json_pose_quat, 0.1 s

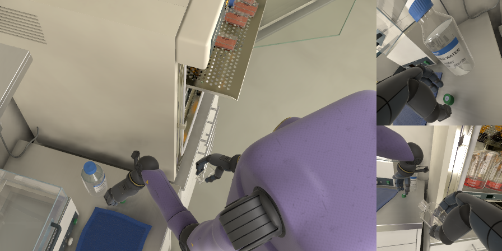R 329 162 996, 0 56 -83, 95 27 18, 19, tips 17 22 105, 26 57 106, 7 57 106. L 406 435 950, 0 0 -100, 1 -100 0, 39, tips 17 -13 105, 26 -68 106, 7 -68 106. Camera -178 545 2505, 41 -25 -88, -47 -88 3
{"right": {"position": [0.329, 0.162, 0.996], "rotation": [0.173, -0.554, -0.778, -0.240], "gripper": 0.019, "thumb": [0.017, 0.022, 0.105], "index": [0.026, 0.057, 0.106], "middle": [0.007, 0.057, 0.106]}, "left": {"position": [0.406, 0.435, 0.950], "rotation": [0.000, -1.000, -0.003, 0.002], "gripper": 0.039, "thumb": [0.017, -0.013, 0.105], "index": [0.026, -0.068, 0.106], "middle": [0.007, -0.068, 0.106]}}

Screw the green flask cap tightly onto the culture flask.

{"right": {"position": [0.329, 0.162, 0.997], "gripper": 0.005, "thumb": [0.019, 0.046, 0.097], "index": [0.026, 0.040, 0.100], "middle": [0.007, 0.048, 0.104]}, "left": {"position": [0.407, 0.436, 0.937], "rotation": [0.000, -1.000, -0.003, 0.000], "gripper": 0.032, "thumb": [0.017, -0.019, 0.105], "index": [0.026, -0.064, 0.106], "middle": [0.007, -0.065, 0.106]}}
